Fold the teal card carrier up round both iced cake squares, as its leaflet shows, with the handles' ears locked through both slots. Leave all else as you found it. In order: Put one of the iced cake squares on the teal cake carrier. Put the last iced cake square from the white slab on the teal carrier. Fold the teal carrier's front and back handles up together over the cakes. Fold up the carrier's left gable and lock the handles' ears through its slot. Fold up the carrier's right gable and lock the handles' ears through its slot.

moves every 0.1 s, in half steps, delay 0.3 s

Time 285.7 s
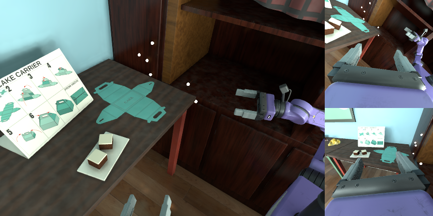C541 R577623407404507528527483595094e703658406 L499642319524512596591462482094e516701222

hold
R501476490508502501500 L503502511495498503500
R503440472521502501500e485470501 L505502529489498507500e490462492
R500402456533504502500e471448505 L509506549483496513500e482438490
R494382448538504500500e455436508 L513508563478494516500e479420493
R478376453537506497500e437420511 L521512578475494519500e469410505
R458378461534508492500e415410514 L526516593471494524500
R434398476527510488500e402404510 L537522605470496528500
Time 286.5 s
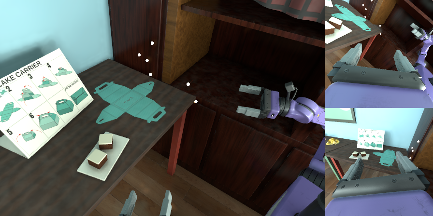C541 R578612402405503530528471591094e700652406 L500643325522519596593465486094e514694221

R496504507498500499500 L494502498501500498500 B500500500
R498498506 L486494466
hold
hold
hold
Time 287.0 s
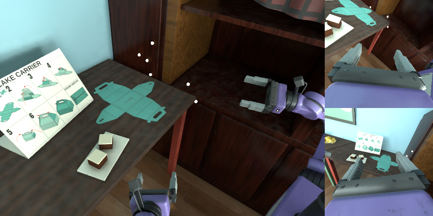C541 R577604400405501532530464588094e696647406 L503644334518531593595471491094e510684223

hold
B492500500
B478500500
B463500500
L507496492502500501500 B455500500
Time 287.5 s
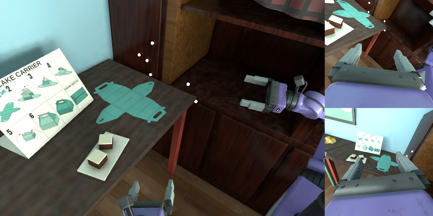C541 R576604400405502532530464588094e697647406 L502644330519527594594469490094e512687221

B458500500
B472500500
hold
hold
L496502505
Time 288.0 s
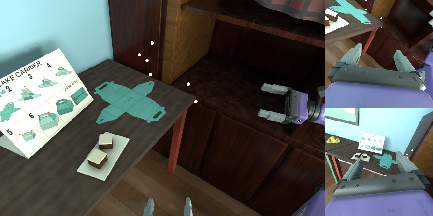C541 R590604385405501532530463588094e709647392 L515643315519526595595469489094e525687208

hold
hold
hold
hold
R470498515506504487500e470474507 L513514536487500508500
